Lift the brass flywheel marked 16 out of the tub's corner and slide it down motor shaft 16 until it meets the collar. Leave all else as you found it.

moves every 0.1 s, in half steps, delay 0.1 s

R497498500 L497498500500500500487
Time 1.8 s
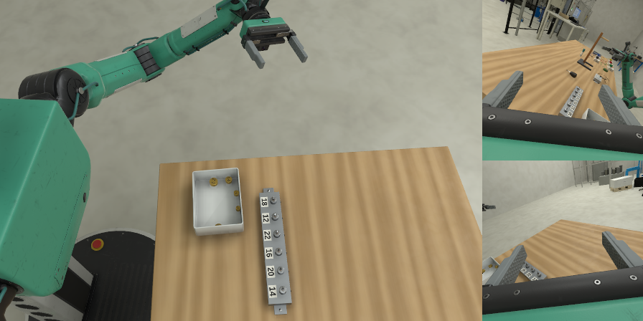C558 R514679258568507573573504432110e416745219 L521679433541507409413472459110e421726483

L491498487504496504500
L483498467508490512476
L472498447513484517500
L467498435515480522482
L463500425517480525500
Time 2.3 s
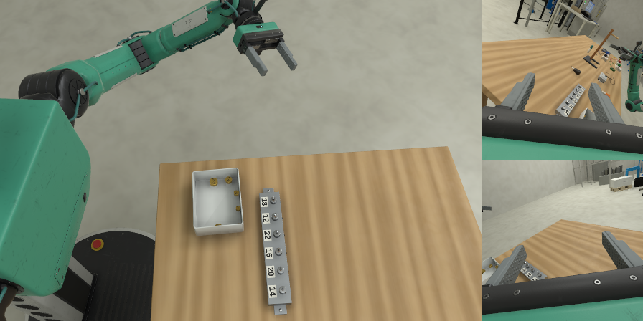C558 R514678258568507573573504432110e416745219 L518680425547518414420467449068e417722487

L461502419517480525481
L461504416517480525500
L458508413517480525482e519406529
L458512416517480525500e554462499
L461516419516478523500e582506473
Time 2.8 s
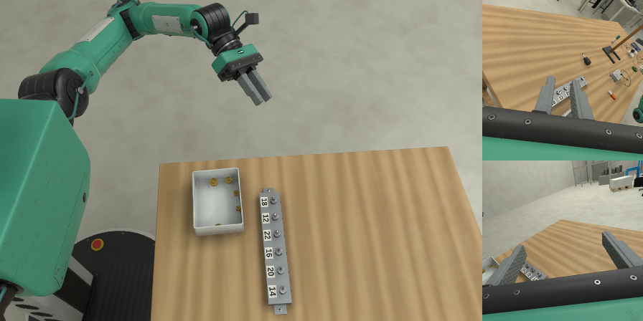C558 R514679258568507573573504432110e416745219 L508682403555543429440460430023e414698498

L463520419516478523484e607522453
L462524418516480526500
L461530419516478526495
L462538421517478525500
L463546425519478526500
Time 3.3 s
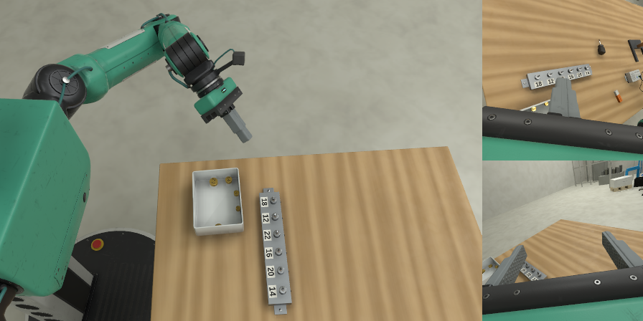C558 R514679258568507573573504432110e416745219 L498689382555565448465461415000e441702486

L466552428519480526500
L469562434517480525500
L470572441517480525500e569490425
L472576449516480523500e554468447
L479572460515482522500e543462461
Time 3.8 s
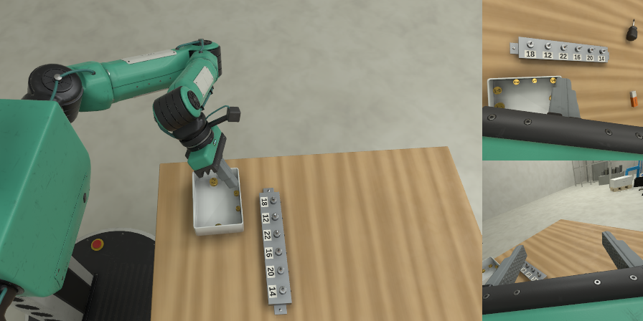C558 R514679257568507573573504432110e416745219 L490706363545584470491471405000e468704462

R499498501 L484564471512486519500e530480467
L488554481508488514500e518494472
L492536488505492509500e512496486
L496514496
hold
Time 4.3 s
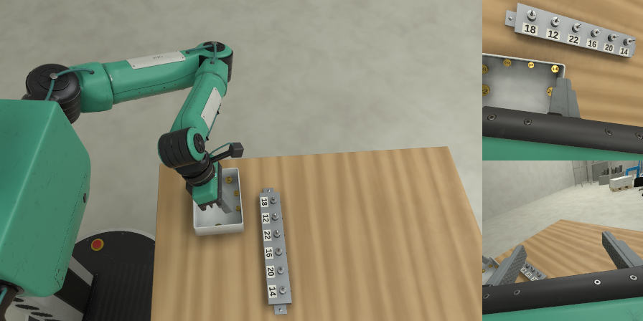C558 R514679257568507573573504432110e416745219 L488720357537591483505480402000e476699454

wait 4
L497498503
hold
hold
hold
L501512507505500514500
